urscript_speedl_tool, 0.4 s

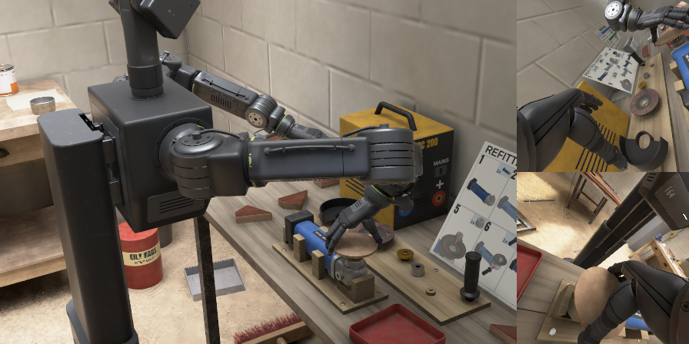R 171 747 1228, 1 100 1, -99 1 -11, 81, tips 12 -15 101, 18 96 100, 4 91 104, -10 90 102, -24 85 88. L 123 688 1564, 38 92 -5, -84 37 40, 81, tips 13 10 103, 18 -89 104, 3 -90 105, -11 -90 102, -24 -88 86. Base. Camera 856, -2 41 91, 100 5 0

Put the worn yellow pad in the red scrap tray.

speedl(in_tool([-0.001, 0.000, -0.003, -0.02, 0.01, -1.45]), a=5) # right
rq_move(1) # right
set_thumb([0.000, 0.000, 0.000]) # right
set_index([0.000, 0.000, 0.000]) # right
set_middle([0.000, 0.000, 0.000]) # right
set_ring([0.000, 0.000, 0.000]) # right
set_little([0.000, 0.000, 0.000]) # right
speedl(in_tool([-0.001, 0.002, -0.001, 0.00, 0.00, 0.00]), a=5) # left
rq_move(0) # left
set_thumb([0.000, 0.000, 0.000]) # left
set_index([0.000, 0.000, 0.000]) # left
set_middle([0.000, 0.000, 0.000]) # left
set_ring([0.000, 0.000, 0.000]) # left
set_little([0.000, 0.000, 0.000]) # left
set_base([0.000, 0.000, 0.000])
